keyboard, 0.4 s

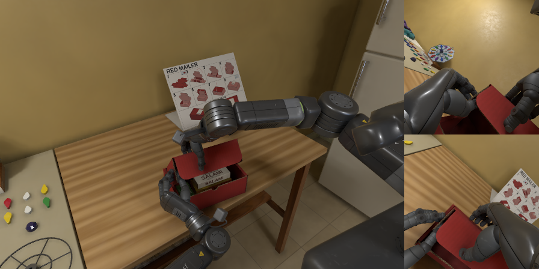R -34 487 569, -1 100 1, -54 -1 84, 65, tips 14 7 125, 21 87 125, 4 87 125, -13 87 122, -28 90 109. L -91 513 530, -11 -17 98, 94 32 16, 2, tips 15 -38 124, 21 -57 126, 4 -53 124, -12 -48 121, -28 -51 109. Base. Camera 1496, -1 57 82, 100 2 0

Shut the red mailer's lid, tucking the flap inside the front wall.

R> x16 L> f1 z21 thumb 0 13 0 index 0 -14 0 middle 0 -14 1 ring 0 -17 1 little 0 -18 0
